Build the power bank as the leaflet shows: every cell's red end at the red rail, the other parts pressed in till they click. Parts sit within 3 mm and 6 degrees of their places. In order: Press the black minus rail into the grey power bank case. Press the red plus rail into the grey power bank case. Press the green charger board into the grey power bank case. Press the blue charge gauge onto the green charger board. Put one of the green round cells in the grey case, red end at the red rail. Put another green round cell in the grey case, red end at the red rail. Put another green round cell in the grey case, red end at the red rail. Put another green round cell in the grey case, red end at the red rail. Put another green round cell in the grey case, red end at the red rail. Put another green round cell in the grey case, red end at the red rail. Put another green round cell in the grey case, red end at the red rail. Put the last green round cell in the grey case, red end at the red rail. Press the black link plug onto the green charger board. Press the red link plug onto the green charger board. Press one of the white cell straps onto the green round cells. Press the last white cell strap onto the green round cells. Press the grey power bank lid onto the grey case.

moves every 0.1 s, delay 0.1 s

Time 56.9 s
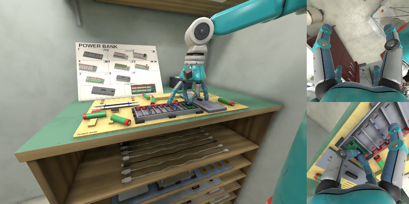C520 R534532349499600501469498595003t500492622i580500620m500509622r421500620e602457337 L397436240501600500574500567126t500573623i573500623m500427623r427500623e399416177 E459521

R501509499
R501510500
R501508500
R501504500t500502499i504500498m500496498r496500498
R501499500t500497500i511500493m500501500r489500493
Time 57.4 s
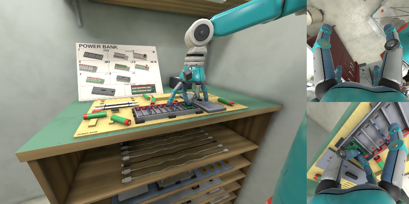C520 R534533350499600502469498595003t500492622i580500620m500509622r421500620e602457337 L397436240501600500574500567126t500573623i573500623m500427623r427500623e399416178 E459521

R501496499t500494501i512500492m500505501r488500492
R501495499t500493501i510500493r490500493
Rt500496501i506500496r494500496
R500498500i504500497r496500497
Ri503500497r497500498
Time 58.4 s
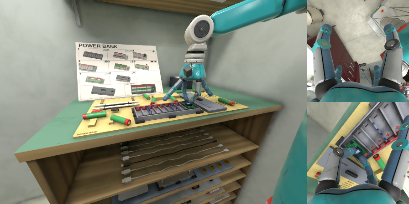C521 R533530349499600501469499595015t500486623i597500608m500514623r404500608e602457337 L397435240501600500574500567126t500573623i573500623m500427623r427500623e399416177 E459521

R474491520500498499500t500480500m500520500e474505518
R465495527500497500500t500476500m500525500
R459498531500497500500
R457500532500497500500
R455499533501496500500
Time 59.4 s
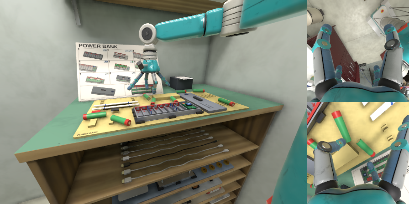C521 R495528377499600500460500592071t500458623i596500608m500542623r404500609e564468352 L397436240501600500574500567126t500573623i573500623m500427623r427500623e399416177 E459521

Re495499500
hold
R501498499
hold
hold
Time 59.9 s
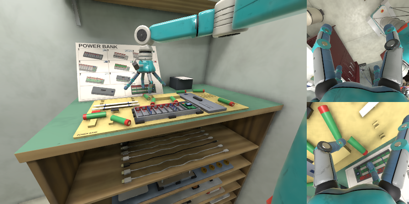C521 R492528380499600501459499591071t500458623i596500608m500542623r404500609e559468352 L397436240501600500574500567126t500573623i573500623m500427623r427500623e399416177 E459521

hold
hold
R500498499
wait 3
R500503499
R500507498499499500500
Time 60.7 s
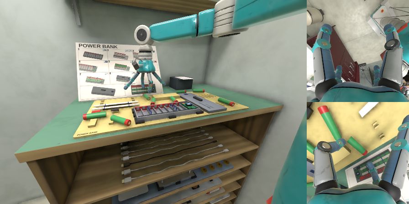C521 R492528380499600501459499591071t500458623i596500608m500542623r404500609e559468352 L397436240501600500574500567126t500573623i573500623m500427623r427500623e399416177 E459521

R500509498
R500509499
R501507499
R501504499
hold
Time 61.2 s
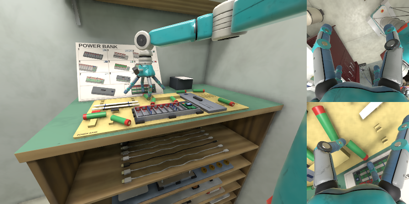C521 R492533379499600500459500591071t500458623i596500608m500542623r404500609e559470352 L397436240501600500574500567126t500573623i573500623m500427623r427500623e399416177 E459521

R500500500
Rt500504500m500496500
Rt500505500m500495500
Rt500505500m500495500
Rt500505500m500495500
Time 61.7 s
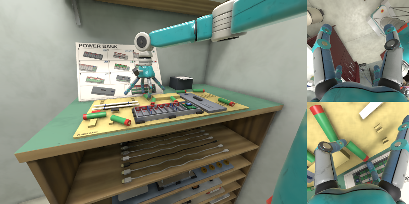C521 R492534379499600500459500591066t500461623i596500608m500540623r404500609e559471352 L397436240501600500574500567126t500573623i573500623m500427623r427500623e399416177 E459521

Rt500505500m500495500
Rt500506500m500495500
Rt500502499m500497499
Rt500505498i499500501m500492498r501500501
Rt500505498i497500503m500491498r503500503
Rt500506498i495500504m500491498r505500504
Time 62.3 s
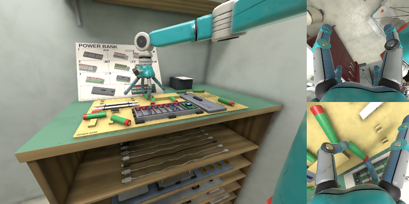C521 R492533379499600500459500591055t500466623i596500609m500535623r404500609e559471352 L397436240501600500574500567126t500573623i573500623m500427623r427500623e399416177 E459521

R501499499t500505499i494500505m500491498r505500504
Rt500506499i495500504m500490498r505500504
Rt500507498i495500504m500488497r505500504
Rt500508498i495500504r505500504
Ri495500503r505500504
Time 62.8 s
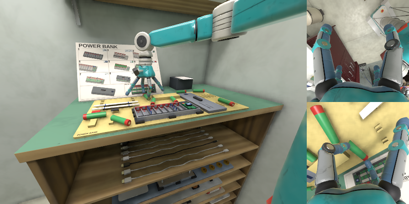C521 R492533379499600500459500591050t500469622i589500614m500533622r410500614e559471352 L397436240501600500574500567126t500573623i573500623m500427623r427500623e399416177 E459521

R501497499i497500502r503500502
R501491499
R502483498i497500502
R510478490501501501500r502500501
R519477481501502501500
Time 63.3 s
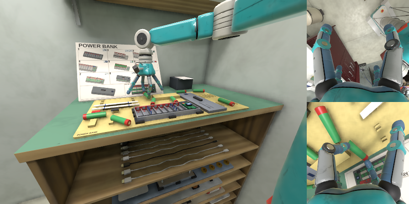C521 R492530379500600500459500591050t500469622i585500618m500532622r415500617e559469352 L397436240501600500574500567126t500573623i573500623m500427623r427500623e399416177 E459521

R528483473500503500500
R534490467499503500500r503500502
R539496463500503500500
R540499462500504500500e542486485
R539502462499504500500r501500500
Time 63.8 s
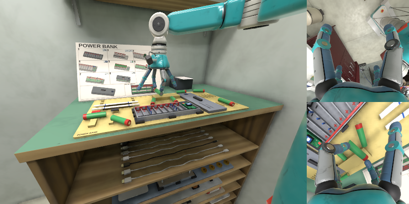C521 R508523364499600501463498593050t500469622i582500619m500532622r418500619e579463349 L397436240501600500574500567126t500573623i573500623m500427623r427500623e399416177 E459521

R536504464499504500500
R530505471500503499500
R523503478500502499500r502500501
R512501488
R504500496r503500502
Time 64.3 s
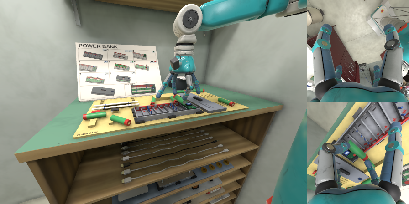C521 R526526347499600502469498595050t500469622i582500619m500532622r420500620e596457340 L397436240501600500574500567126t500573623i573500623m500427623r427500623e399416177 E459521

hold
hold
R500502500499500500500r500500499
R499507500
R499511500
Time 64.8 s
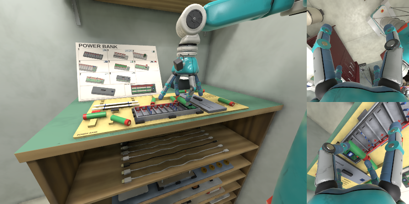C521 R527527347500600501469499595050t500469622i582500619m500532622r423500622e597457340 L397436240501600500574500567126t500573623i573500623m500427623r427500623e399416177 E459521

R500511500r502500501
R501508500
R501505499
R500503499
R500501500
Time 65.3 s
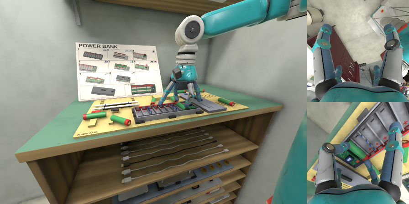C521 R526532347500600500469499595050t500469622i582500619m500532622r424500622e596459341 L397436240501600500574500567126t500573623i573500623m500427623r427500623e399416177 E459521

Rt500504499i504500497m500492498r495500497
Rt500498500i507500495m500499500r488500494
Rt500494501i513500491m500505501r485500491
Rt500493501i512500491m500506501r486500491
Rt500493501m500507501
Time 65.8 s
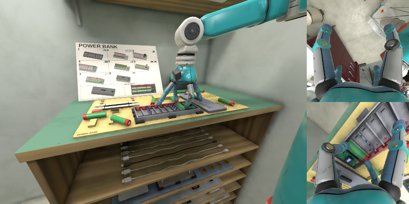C521 R526533347500600500469499595052t500467623i588500615m500532623r414500617e596460341 L397436240501600500574500567126t500573623i573500623m500427623r427500623e399416177 E459521

Rm500503500
Rt500499500r497500497
Rt500501500r497500497
Rr497500497
Rr497500497
hold
